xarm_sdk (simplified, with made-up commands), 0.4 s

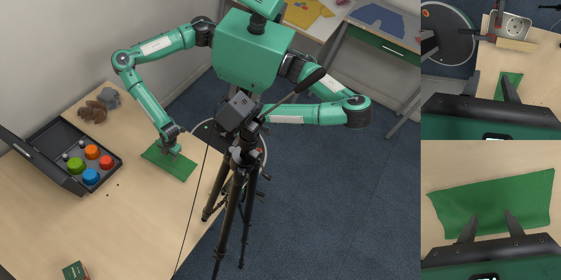R 534 -166 43, -1 -1 -100, 10 99 -1, 54. L 414 122 239, 4 -17 -99, 99 -13 6, 43. Base. Camera 1292 260 1418, -56 -17 -81, -43 90 11
right.set_servo_cartesian([534.1, -166.0, 43.3, -179.4, -0.5, 174.1])
right.set_gripper_position(421)
left.set_servo_cartesian([414.4, 122.0, 238.6, 176.4, 9.2, 82.1])
left.set_gripper_position(334)
base.move(0.0, 0.0, 0.0)

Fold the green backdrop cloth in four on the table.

right.set_servo_cartesian([533.7, -166.3, 27.3, -179.5, -0.4, 173.9])
left.set_servo_cartesian([413.0, 128.8, 245.2, 177.4, 9.9, 82.4])
base.move(-0.2, 0.1, 0.0)
